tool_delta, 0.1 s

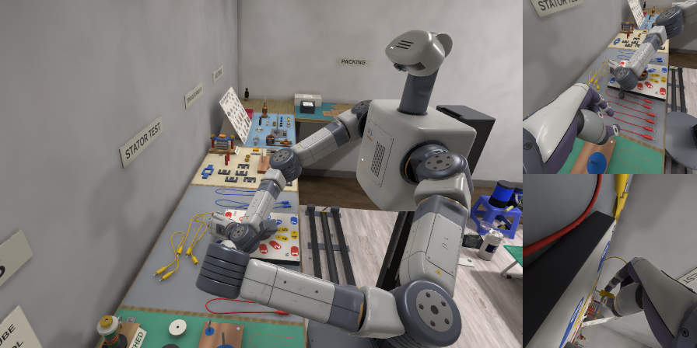R -117 691 876, 8 36 93, -100 2 8, 1, tips 15 35 124, 16 57 125, 7 45 63, -11 43 57, -22 42 51. L -19 517 483, 41 87 29, 58 0 -82, 8, tips 15 -30 125, 15 -63 125, 6 -43 74, -10 -40 66, -22 -39 60. Base. Camera 744, 2 48 88, 100 -3 0

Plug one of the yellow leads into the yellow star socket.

R501500501500500500499t503514496i502486495m500500499r500500499l501499501 L500500500500500500501t501500500i500499500m500500500r500499500l501500500 B500500500
